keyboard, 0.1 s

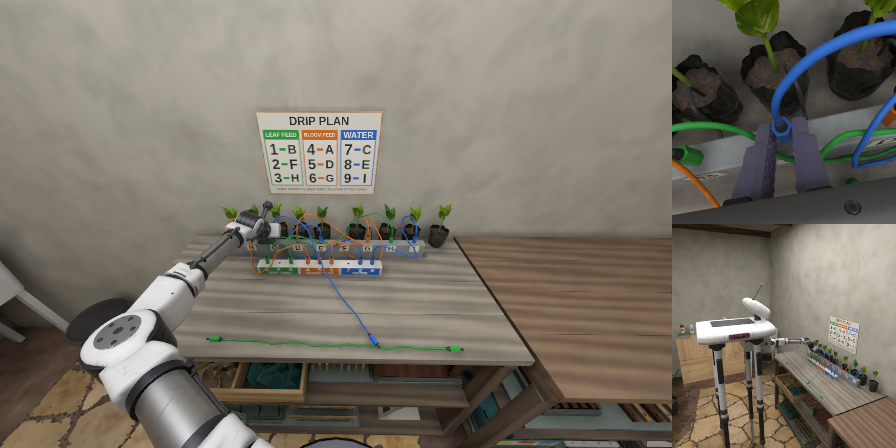R -243 522 688, 2 71 71, 100 -1 -2, 15. Base. Head 0 34. Camera 1431, 0 57 83, 100 0 0

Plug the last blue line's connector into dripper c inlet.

> f4 x15
